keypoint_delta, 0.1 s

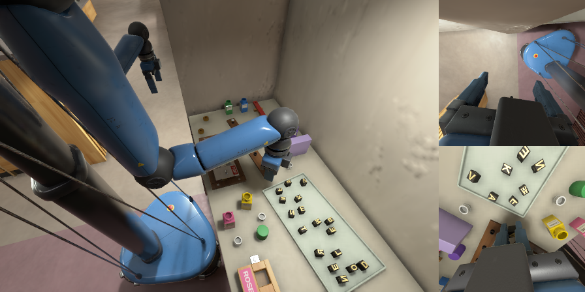R 135 552 354, 1 100 -1, -48 0 -88, 17. L -324 486 829, 1 100 1, 1 1 -100, 94. Base. Camera 629, -4 75 66, 100 6 0

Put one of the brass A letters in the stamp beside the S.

R452501545495500485503501520 L500500500 B500500500
